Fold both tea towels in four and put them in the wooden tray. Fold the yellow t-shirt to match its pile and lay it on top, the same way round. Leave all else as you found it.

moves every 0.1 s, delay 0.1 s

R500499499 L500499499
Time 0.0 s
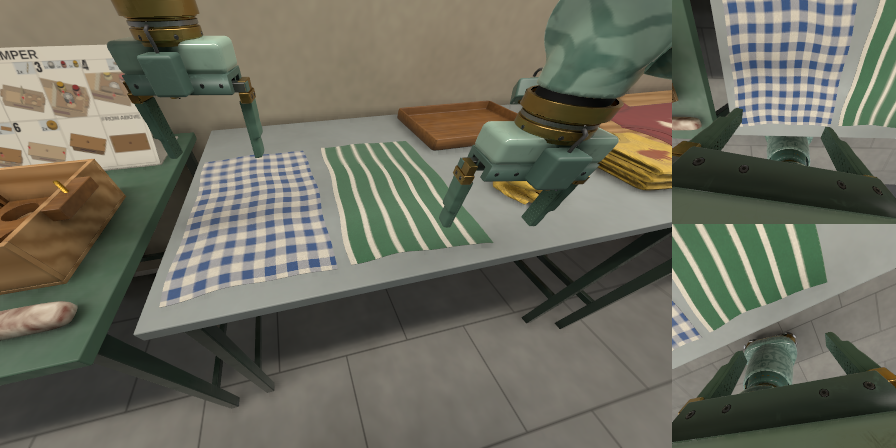C545 R555555305501600500600500503110e619514273 L459539324500600501600500503110e405501279 E499546

E491498
E467495
E434489
E401484
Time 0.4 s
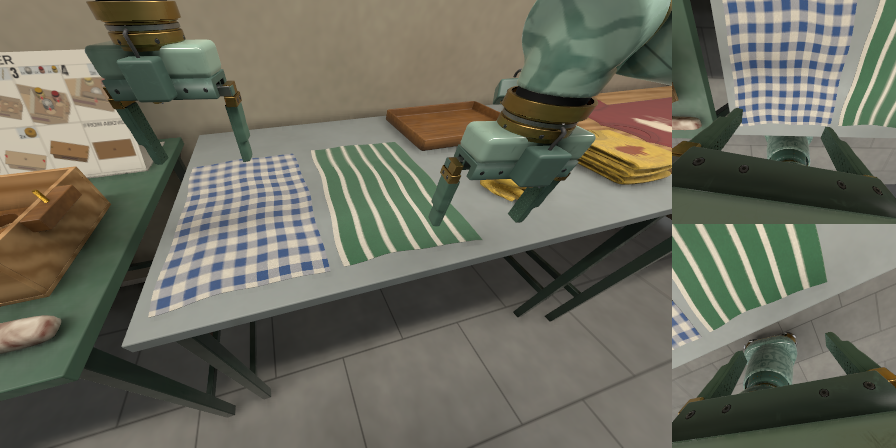C544 R546555310501600500599500515110e613515286 L448539318500600501599500514110e400501266 E492544

E379480
E370479
E378480
E401483
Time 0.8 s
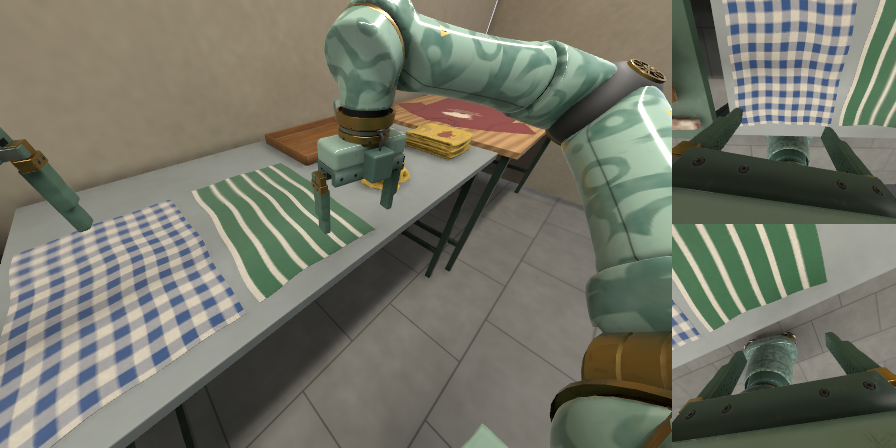C539 R498557320501600500577500563110e568517334 L409541277499600500578500563110e395503208 E461539

E435489
hold
hold
hold
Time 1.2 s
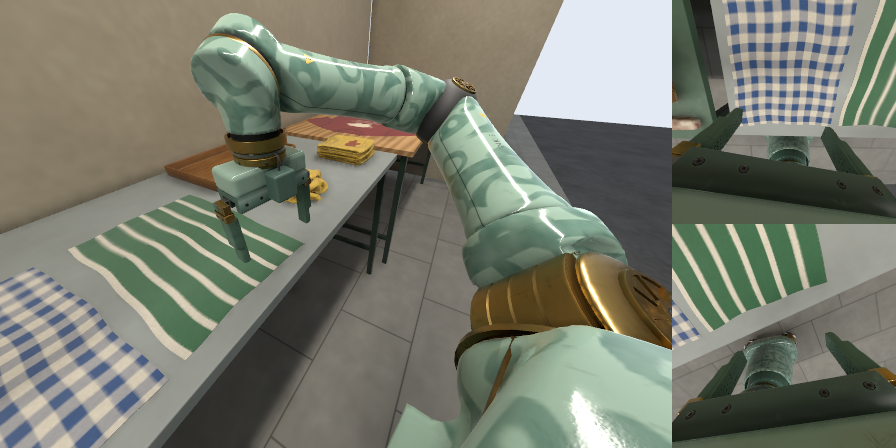C537 R478558316501600500561500579110e543518345 L401542254499600500562500578110e402504184 E449537

hold
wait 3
R501497499 L501496499
R501490499e502490497 L501490499e506486498
R501482499501500501500e504481495 L502482499501500501500e511475497
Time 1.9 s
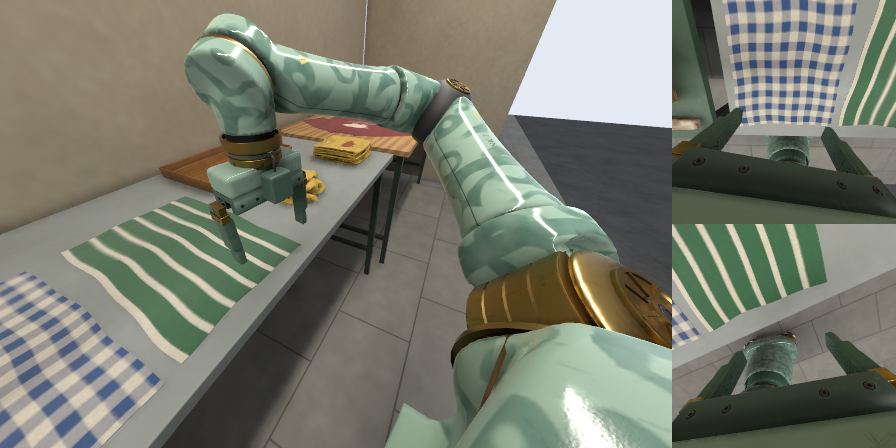C537 R478558316501600500561499579110e542517345 L401541254499600500562500579110e402504183 E448537

R502476498e505477493 L503475498e512471497
R502473499e504475493 L501473498e512472499
R500474500e504473492 L500474500e511473500
R501479500e504475493 L501479500e509477500
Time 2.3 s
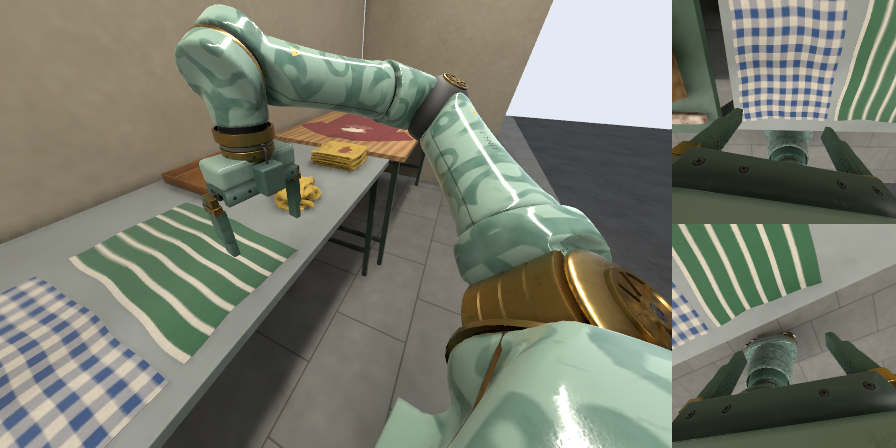C537 R474556319500600501561499579110e540514345 L397539257498600501562500579110e404498186 E448537

R501479500e504476493 L501479499e509477500
R500479500e503477494 L500479499e509478500
R500480499e503478494 L500480500e508480501
R500481500e503479494 L500481500e507482501
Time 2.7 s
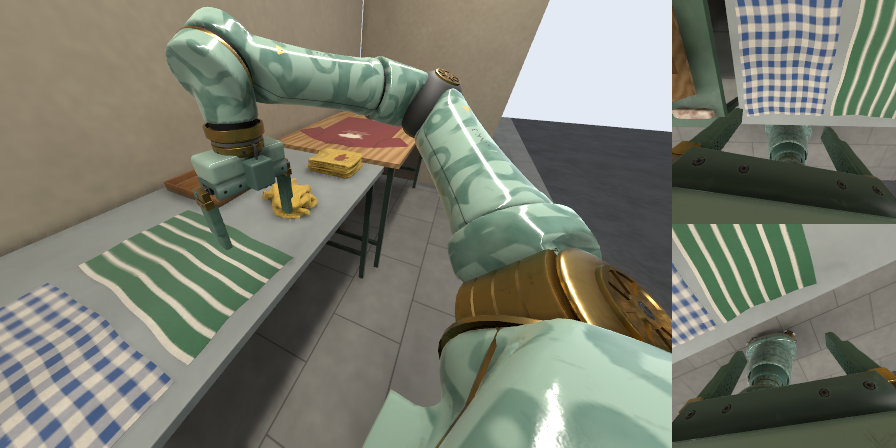C537 R470556322500600501561499579110e537515345 L394540260499600501562500579110e404499189 E448537

R500484500e502482495 L500484500e505484501
R500482500e502479495 L500483500e506482502
R500480500e502476494 L500480500e507480502
R500483500e502479494 L500484500500500500500e506483503
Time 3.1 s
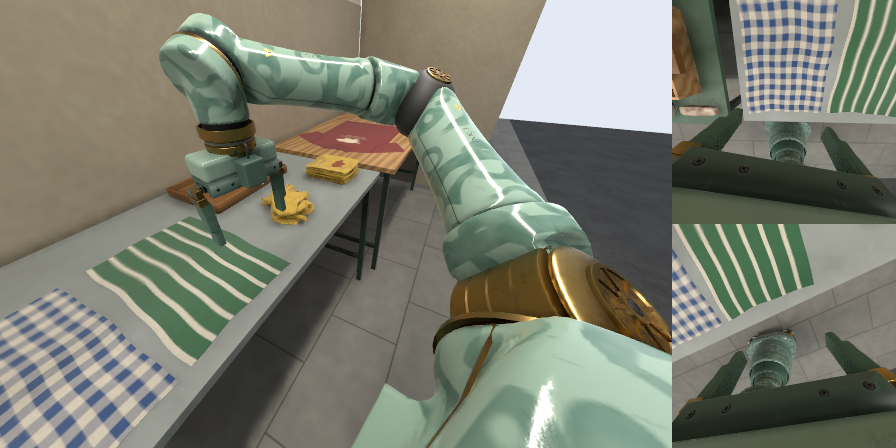C537 R466557325500600501561499579110e535514345 L390541263499600501562500579110e403500192 E448537

R500490501e501484496 L499490501e503488503
R499497501499500499500e499492498 L499498501
L499500500500500500500
R500500500500500500500
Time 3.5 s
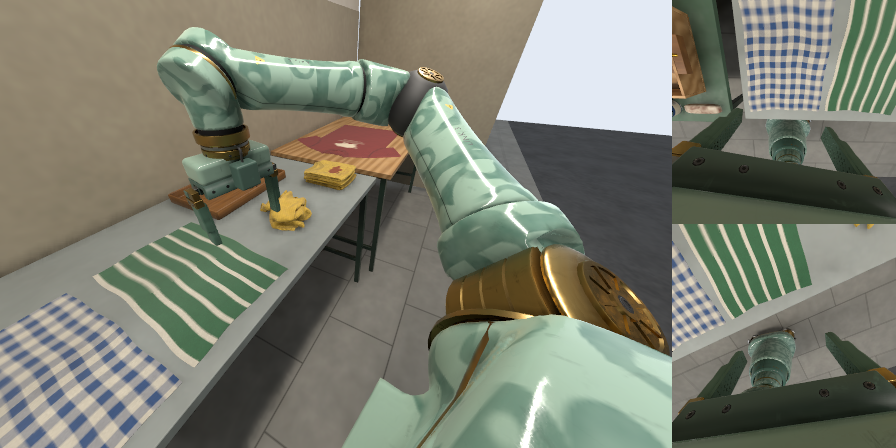C537 R463560327501600500561500579110e532515346 L387544265499600501562500579110e402502195 E448537

hold
L502497500
E503501
E519509
